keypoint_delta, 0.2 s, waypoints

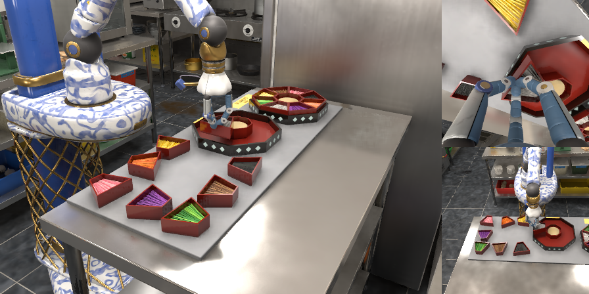R -14 447 1041, 2 100 1, 48 -2 88, 0, tips 0 -8 146, 5 5 145, -5 4 146. Base. Camera 549, 0 45 89, 100 0 0

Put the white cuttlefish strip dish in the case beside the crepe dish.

R501505501477501465518500537t500529479i467479466m532479466 B501500501
